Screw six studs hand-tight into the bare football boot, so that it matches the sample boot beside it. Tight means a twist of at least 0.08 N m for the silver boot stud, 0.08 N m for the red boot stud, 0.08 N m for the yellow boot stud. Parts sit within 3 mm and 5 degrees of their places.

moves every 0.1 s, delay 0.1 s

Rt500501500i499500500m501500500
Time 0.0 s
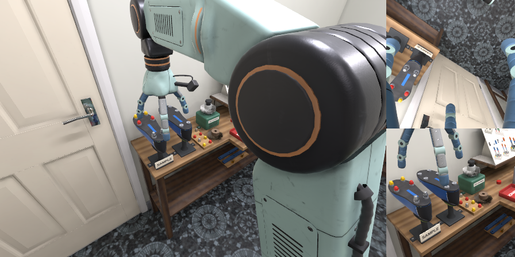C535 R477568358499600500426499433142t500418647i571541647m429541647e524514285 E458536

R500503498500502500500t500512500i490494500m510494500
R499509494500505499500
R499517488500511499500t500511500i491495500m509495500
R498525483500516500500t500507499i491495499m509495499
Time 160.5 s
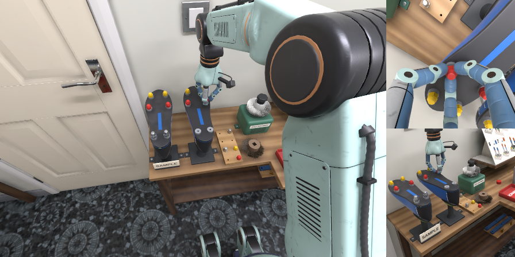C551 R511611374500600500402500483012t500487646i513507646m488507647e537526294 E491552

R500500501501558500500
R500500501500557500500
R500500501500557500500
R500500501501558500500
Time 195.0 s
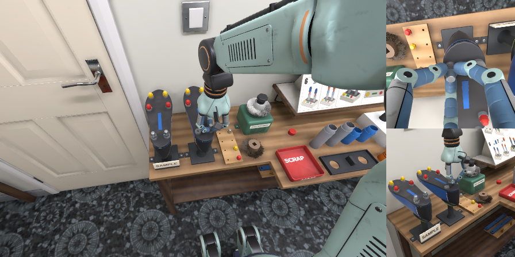C551 R513611340500600500417500556012t500486646i513506646m488508646e544510268 E491552

R500499500501558500500
R500500500501558500500i485495492m512492493
R500500500500558500500
R500499501500559501500
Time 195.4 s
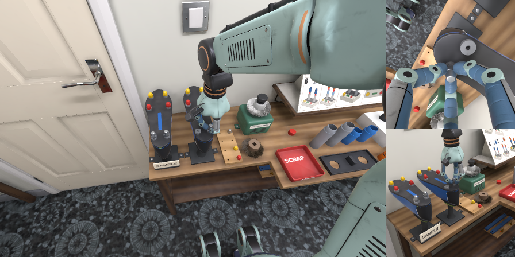C551 R513611340500600500488500599012t500486646i513506646m488507646e544510268 E491552

R501499501501558500500
R501500500501558500500
R500500500501557500500
R501499500500558500500
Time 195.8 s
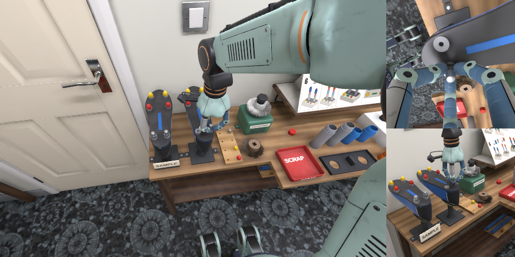C551 R513611340500600500568500573012t500486646i512507646m488507646e544510268 E491552

R501499500500558500500
R500500500501557500500
R500500500501558500500i487494493
R500499500500558500500
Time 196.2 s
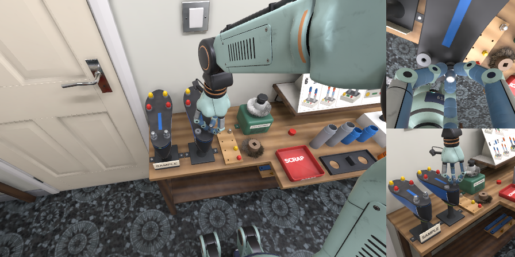C551 R513611340500600500600500496012t500486646i512507646m487507646e544510268 E491552

R500499500500554500500
R500500500500534500500
hold
hold
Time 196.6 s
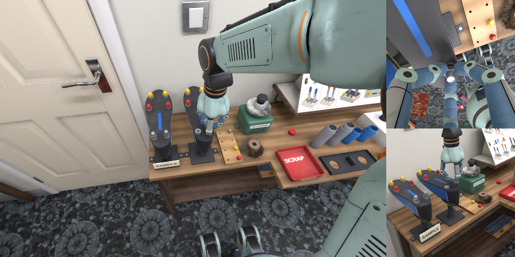C551 R513611340500600500572500431012t500486646i512507646m487507646e544510269 E491552

hold
Rt500505498i493497497m507496497
R500499500500498500500t500499500i499500500m501500500
R500499500500493500500t500498500i502501500m498501500
R500500500500487500500t500496500i503502500m497502500
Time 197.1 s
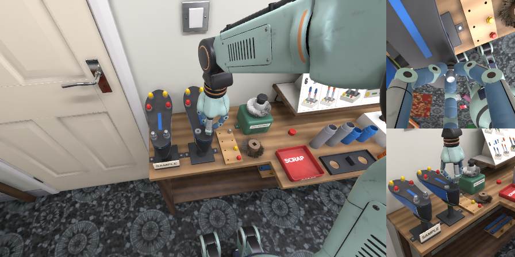C551 R513611340500600500572500430013t500486646i512507646m487507647e544510269 E491552

R500500500500470500500
R500500500500452500500
R500500500500445500500t500499500i502501500m498501500
R500500500500443500500t500499500
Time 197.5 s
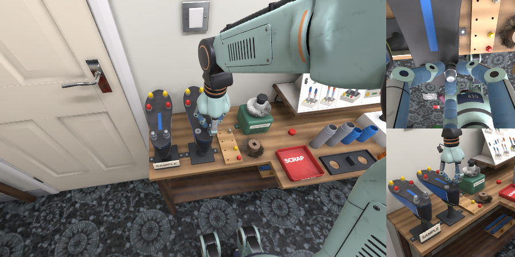C551 R513611340500600500594500467020t500482646i515509646m484509647e544510268 E491552

R500500500500442500500
R500500500500443500500t500499500
R500500500499443500500
R500500500499443500500
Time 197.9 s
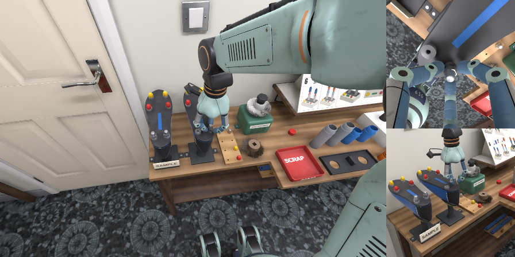C551 R513611340500600500587500549023t500481646i516509646m483510647e544510268 E491552

R500500500500444500500
R500500500500443500500
R500500500500443500500
R500500500499443500500
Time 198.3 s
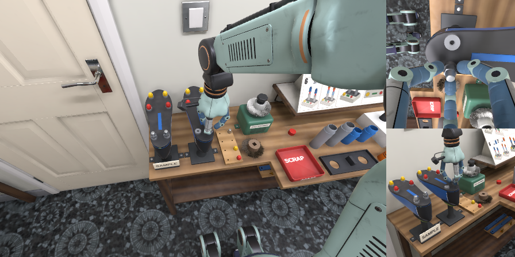C551 R513611340500600500519500598023t500481646i516510646m483510647e544510268 E491552

R500500500499443499500
R500500500500443500500
R500500500500443500500
R501500500500443500500
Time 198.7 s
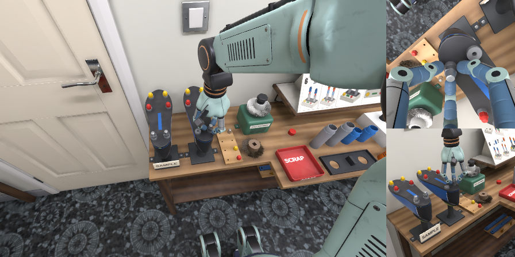C551 R513611340500600500439500579023t500481646i516510646m483510647e544510268 E491552

R500500500500443500500
R500500500500444500500
R500500500499443499500
R500500500499443499500
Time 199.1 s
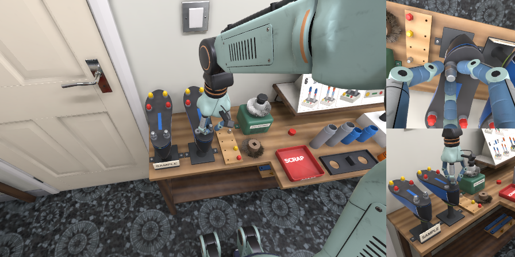C551 R513611340499600500400499505023t500481646i516510646m483510647e544510268 E491552

R500500500500442500500
R500500500500443500500
R500500500500444500500
R499500500500446500500
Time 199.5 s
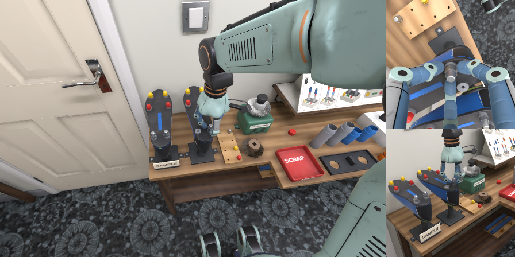C551 R513611340500600500430500428023t500481646i517510646m483510647e544510268 E491552

R500500500500466500500
hold
hold
R500500500500500500500
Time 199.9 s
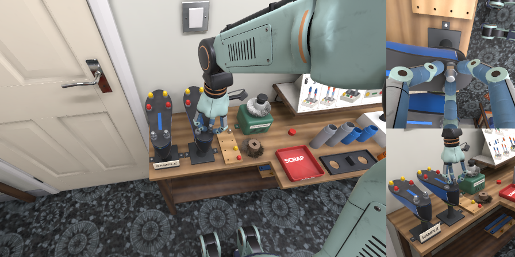C551 R513611340500600500475500403023t500481646i516510646m483510647e544510268 E491552

hold
Rt500504500i496498500m505498500
hold
Ri496498500m505498500
R500500500500501500500t500504501i496497500m505497500
Rt500504500i500499500m501499499
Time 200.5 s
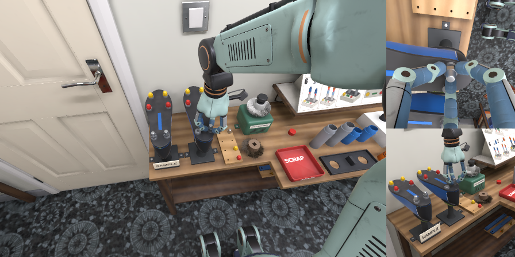C551 R513611340500600500475500403016t500484646i514508647m486508647e544510268 E491552

R500500500500502500500t500500499i499499499m502498499
R500501500500508500500t500504497i493497496m507495495
R500501500500527500500t500507495i488494493m513492493
R500500500500547500500t500510495i485492492m515491491
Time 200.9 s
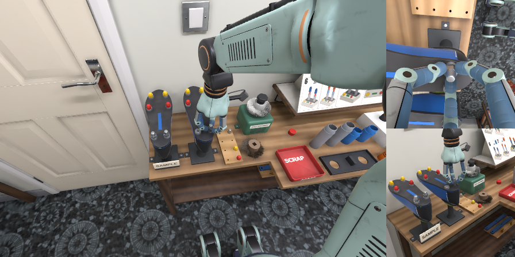C551 R513611340500600500469500405014t500485646i513507646m487508647e544510268 E491552

R500499500500556500500
R500499500501557500500m514492492
R500499501501558500500i487493493
R500499501500559500500
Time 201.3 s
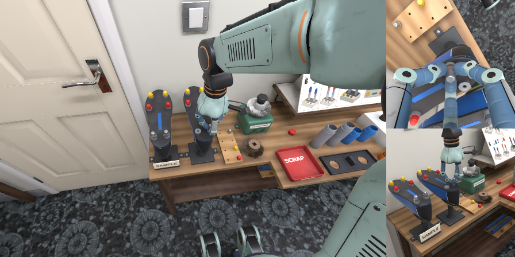C551 R513611340500600500412500452012t500486645i512506646m488507646e544510268 E491552

R500500500500558500500i486494493
R500500500500558500500
R501499500501557500500
R501499500501558500500
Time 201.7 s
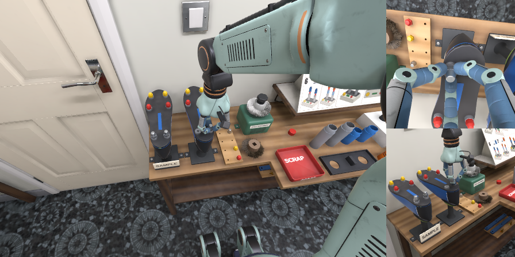C551 R513611340500600500407500536012t500486646i512506646m488507646e544510269 E491552

R500500500500557500500
R500500500500558501500
R500499500501559500500
R500499500501558500500
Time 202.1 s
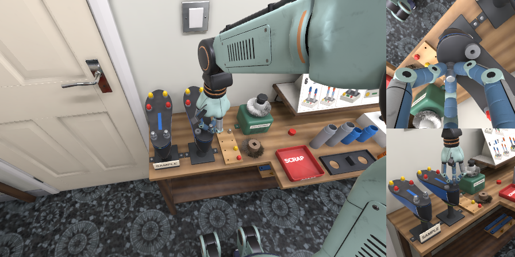C551 R513611340500600500468500595012t500486646i512506646m488507646e544510268 E491552

R500500500500558500500
R500500500500557500500
R500499500500557500500
R500499500501558500500
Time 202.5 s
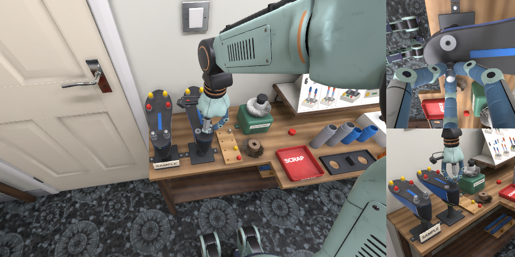C551 R513611340500600500551500586012t500486646i512506646m488507646e544510269 E491552

R500500500501558500500
R500500500501558500500
R500499500500558500500
R500499500500557500500
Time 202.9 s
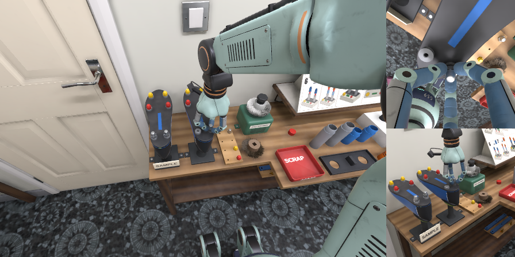C551 R513611340500600500599500516012t500486646i512506646m488507646e544510268 E491552

R500500500501557500500i486494492m513491493
R500500500501554500500
R500499500500534500500
hold
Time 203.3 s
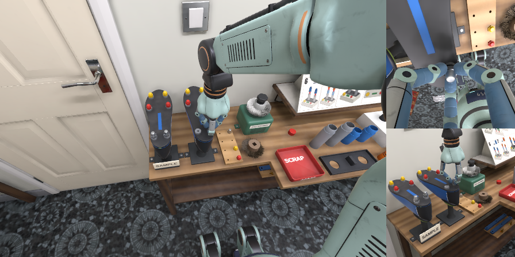C551 R513611340500600500578500438012t500486646i512507646m488507647e544510268 E491552

R500500500500502500500t500508497i488495494m512493494
Rt500506498i490496495m510494495
Rt500505498i493497496m507496496
R500500500500499500500t500502499i497499499m503498499
R500500500500497500500t500499500i501500500m499500500
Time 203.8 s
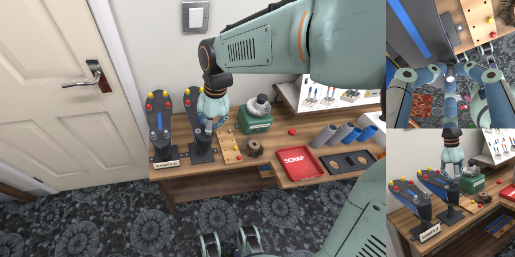C551 R513611340500600500571500429013t500485646i512507646m487507647e544510268 E491552

R500500500500494500500t500497500i502501500m497501500
R500500500500487500500t500497500i503502500m497502500
R500500500500470500500t500497499
R500500500500453500500t500499500i502501500m497502500
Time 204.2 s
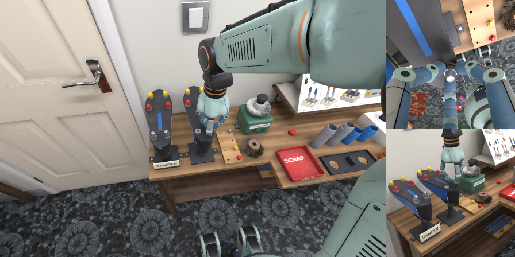C551 R513611340500600500578500437018t500483646i514508646m485508647e544510268 E491552

R500500500500444500500t500499500i502501500
R500500500500443500500
R500500500499443500500m500501499
R500500500499444500500t500499500
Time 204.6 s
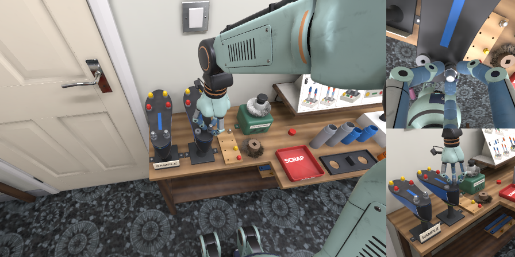C551 R513611340500600500599500510023t500481646i516509646m482510647e544510268 E491552

R500500501500443500500
R500500500500443500500
R500500500500442500500
R500500500499443500500
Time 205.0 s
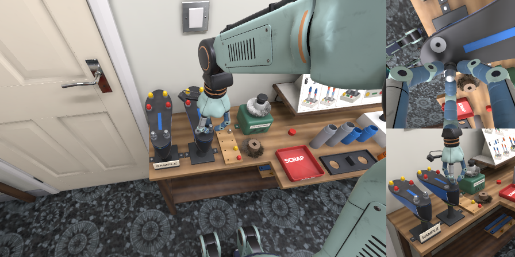C551 R513611340500600500558500581023t500480646i517510646m483510646e544510268 E491552

R500500500499443500500
R500500500500443500500
R500500500500443500500
R500500500500443500500
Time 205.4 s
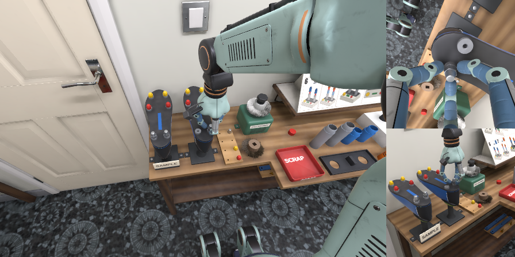C551 R513611340500600500477500597023t500480646i517510646m483510646e544510268 E491552

R500500500500443500500
R500500500500444499500
R500500500500443499500
R500500500499443500500
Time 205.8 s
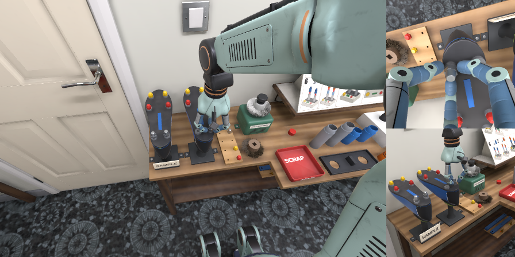C551 R513611340500600500412500547023t500480646i517510646m483510646e544510268 E491552

R500500500499443500500
R500500500500443500500
R500500500500443500500
R500500500500443500500
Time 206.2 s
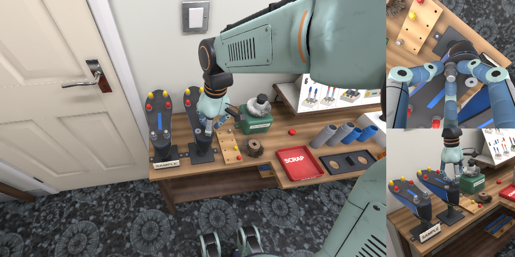C551 R513611340500600500407500463023t500480646i517510646m483510646e544510268 E491552

R500500500500442500500
R500500500500446500500
R500500500500467500500
hold
